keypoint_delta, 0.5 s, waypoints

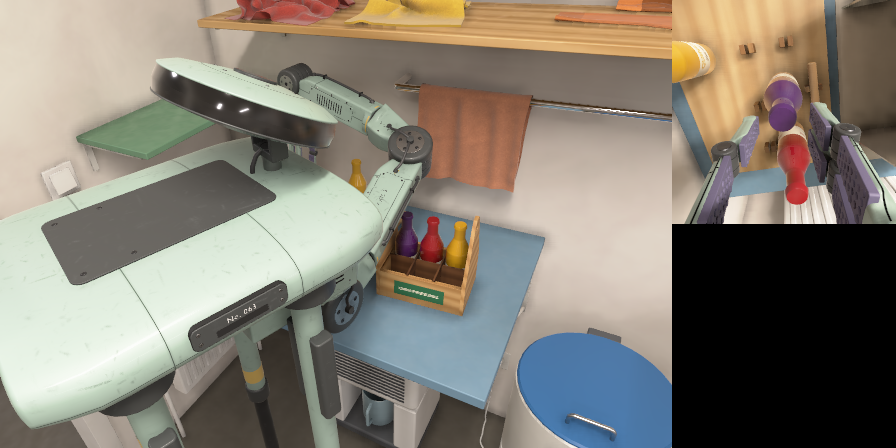R -122 606 1186, 0 100 0, -65 0 -76, 46. Base. Camera 817, -4 56 83, 100 6 0

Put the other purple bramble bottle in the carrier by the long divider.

R501544501500500499500500499 B500500500
